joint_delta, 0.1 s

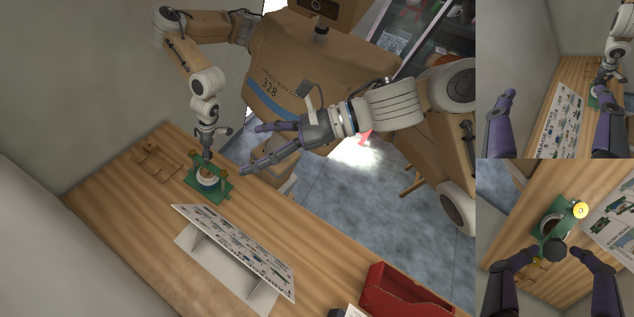R joints 104 10 -109 108 -70 8 140, 333 -112 226, 0 0 -100, 68 74 0, 49, tips 0 -33 146, 0 32 146. L joints 105 44 -47 124 -83 6 -159, 406 130 559, 54 -61 -58, -83 -49 -26, 126, tips 0 75 146, 0 -74 147. Torso joints 669. Base. Camera 648 287 902, -46 -37 -81, -71 69 9

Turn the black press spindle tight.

R552511519500496560495522t500489500i500511500 L499500500501500500501500 B500500500
